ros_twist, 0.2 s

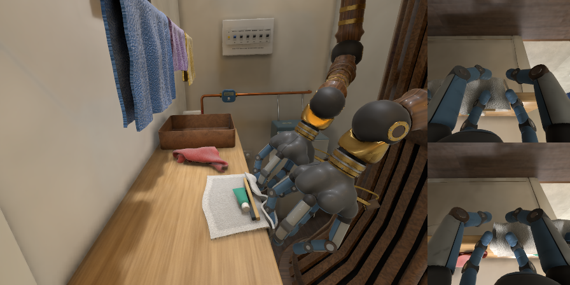R 393 69 841, 50 0 -86, 61 71 36, 48, tips 0 -33 179, 32 0 179, 0 35 179, -32 0 178. L 393 264 841, 50 0 -87, -62 71 -35, 54, tips 0 34 179, 33 0 179, 0 -39 179, -35 0 179. Base. Camera 534 632 1202, 3 -93 -36, -100 -2 -3

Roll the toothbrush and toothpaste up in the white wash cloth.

right_twist: {linear: {x: -0.011, y: 0.000, z: -0.006}, angular: {x: 0.00, y: 0.00, z: 0.00}}
right_gripper: {position: 0.055}
right_thumb: {thumb_x: 0.000, thumb_y: -0.014, thumb_z: 0.000}
right_index: {index_x: 0.016, index_y: 0.000, index_z: 0.000}
right_middle: {middle_x: 0.000, middle_y: 0.010, middle_z: 0.001}
right_ring: {ring_x: -0.016, ring_y: 0.000, ring_z: 0.000}
left_twist: {linear: {x: -0.012, y: 0.000, z: -0.009}, angular: {x: 0.00, y: 0.00, z: 0.00}}
left_gripper: {position: 0.065}
left_thumb: {thumb_x: 0.000, thumb_y: 0.015, thumb_z: 0.000}
left_index: {index_x: 0.014, index_y: 0.000, index_z: 0.000}
left_middle: {middle_x: 0.000, middle_y: -0.016, middle_z: -0.003}
left_ring: {ring_x: -0.012, ring_y: -0.001, ring_z: 0.000}
cmd_vel: {linear: {x: 0.000, y: 0.000}, angular: {z: 0.00}}
